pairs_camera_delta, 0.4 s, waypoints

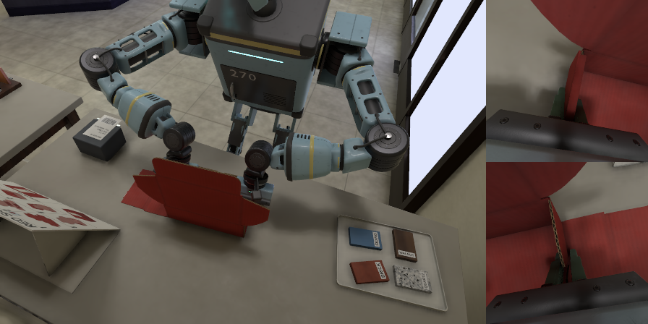R -208 109 901, -14 87 47, -97 -22 13, 14. L 14 168 857, -15 89 43, -96 -22 14, 10. Base. Camera 778, 4 -65 -76

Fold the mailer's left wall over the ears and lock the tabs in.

R: position x=+1 y=-25 z=-30 rotation rx=+0.2 ry=+0.0 rz=-0.1 grip=+1 | L: position x=-1 y=+9 z=+7 rotation rx=-0.8 ry=+0.0 rz=+0.4 grip=-1 | base forward=+0 left=+0 turn_left=+0.0
